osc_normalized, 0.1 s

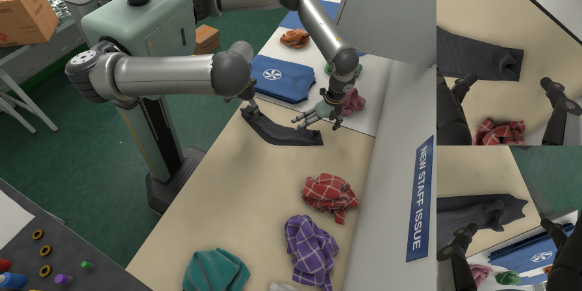R 321 204 853, 3 28 -96, -89 44 10, 103, tips 0 -62 145, 23 103 129, 0 59 147, -23 103 129. L 640 215 851, 0 1 -100, 89 46 0, 103, tips 0 61 145, 23 -103 129, 0 -59 147, -23 -103 129. Base. Camera 608 -506 1592, -32 49 -81, 87 49 -4

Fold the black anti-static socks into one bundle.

[0.000, 0.003, -0.005, -0.001, -0.013, -0.007, -0.40, 0.000, 0.010, -0.001, 0.000, 0.000, 0.000, 0.000, -0.022, -0.002, 0.000, 0.000, 0.000, 0.001, 0.003, -0.003, 0.000, 0.000, 0.000, -0.39, 0.000, -0.011, -0.001, 0.000, 0.000, 0.000, 0.000, 0.022, -0.002, 0.000, 0.000, 0.000, 0.000, 0.000, 0.000]
